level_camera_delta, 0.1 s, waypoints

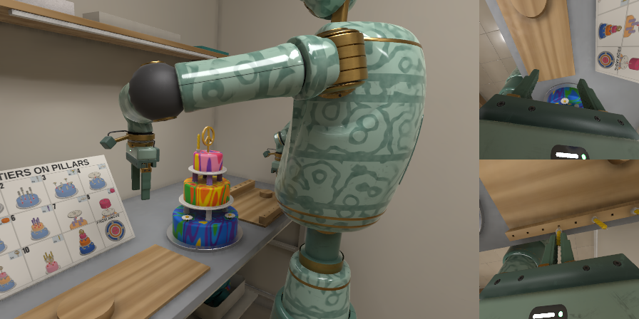R 190 376 1189, -1 100 -1, 51 1 86, 8. L -248 261 745, -2 100 -1, -56 0 83, 76. Base. Camera 1292, 1 21 98, 100 -6 0

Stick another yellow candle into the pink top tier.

R430410530500500499492 L500500500500499500500 B500500500
